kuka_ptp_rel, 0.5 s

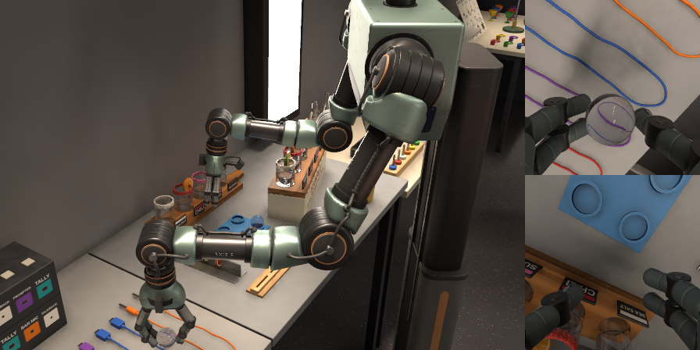R joints 7 3 91 2 -91 -91, 487 -254 111, 12 0 -99, -2 100 -1, 51, tips 0 -34 145, 12 34 147, -12 34 146. L joints 19 10 75 9 -94 -2, 517 317 111, 0 1 -100, -100 -1 0, 35, tips 0 26 146, 12 -26 146, -12 -26 146. Torso joints 943. Base. Camera 293 1176 970, 3 -88 -48, -100 -3 0

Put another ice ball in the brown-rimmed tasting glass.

R: PTP_REL {A1 -14.38, A2 0.47, A3 11.69, A4 0.56, A5 -2.38, A6 1.02}
R: GRIP(54.1)
R: SET_thumb({thumb_x 0.0, thumb_y -5.5, thumb_z -0.3})
R: SET_index({index_x 0.0, index_y 3.6, index_z -0.3})
R: SET_middle({middle_x 0.0, middle_y 3.6, middle_z -0.3})
L: PTP_REL {A1 0.13, A2 -0.03, A3 -0.23, A4 -0.04, A5 0.07, A6 -0.03}
L: GRIP(20.7)
